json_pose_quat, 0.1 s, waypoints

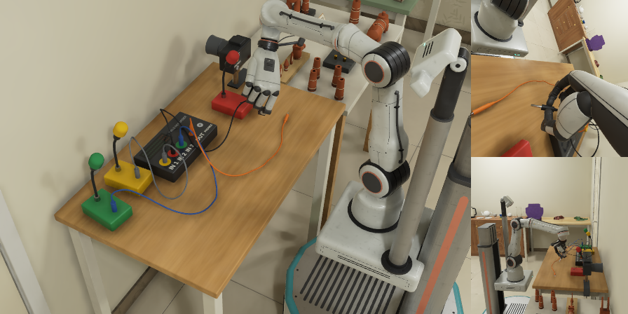R 503 -25 109, 31 12 -94, -56 82 -8, 0, tips 24 50 155, 29 78 157, 9 64 89, -14 61 79, -31 60 72. Base. Camera -146 1281 1266, 35 -64 -69, -88 -48 0
{"arm": {"position": [0.503, -0.025, 0.109], "rotation": [0.166, -0.299, 0.940, 0.012], "gripper": 0.000, "thumb": [0.024, 0.050, 0.155], "index": [0.029, 0.078, 0.157], "middle": [0.009, 0.064, 0.089], "ring": [-0.014, 0.061, 0.079], "little": [-0.031, 0.060, 0.072]}, "base": [0.000, 0.000, 0.000]}

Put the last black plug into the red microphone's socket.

{"arm": {"position": [0.556, -0.074, 0.131], "rotation": [0.323, -0.227, 0.918, 0.047], "thumb": [0.026, 0.061, 0.149], "index": [0.029, 0.067, 0.150], "ring": [-0.015, 0.061, 0.079], "little": [-0.030, 0.059, 0.072]}}
